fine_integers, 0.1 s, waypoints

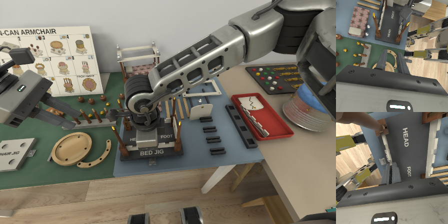R 323 22 59, 0 0 -100, 100 -1 0, 4. L 356 212 176, -1 -57 -82, -100 1 0, 26. Base. Head -6 49. Camera 118 -9 444, 66 -7 -75, -11 -99 0
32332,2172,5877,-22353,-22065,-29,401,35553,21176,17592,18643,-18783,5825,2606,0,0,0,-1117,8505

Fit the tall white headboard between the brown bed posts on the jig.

32332,2172,5677,-22253,-22180,12,0,35751,21154,17592,18753,-18904,5699,2606,23,-2,-1,-1178,8486
